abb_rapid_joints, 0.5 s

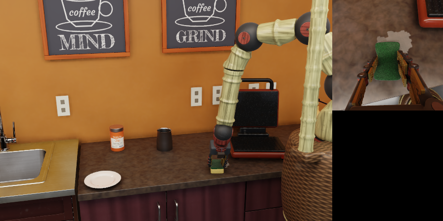R joints -36 34 55 83 -116 31 -13, 548 215 914, 54 -18 -82, -31 -95 0, 50. Torso joints 466. Camera -874 947 1664, 91 -30 -29, -32 -95 -2
MoveAbsJ [-35.7,33.6,55.0,83.3,-115.7,30.8,-12.6], vmax, fine, tool0;
g_MoveTo 49.8;
Set_torso [465.9];

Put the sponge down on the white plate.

MoveAbsJ [-41.3,33.1,47.5,86.2,-105.6,29.2,-22.3], vmax, fine, tool0;
g_MoveTo 47.8;
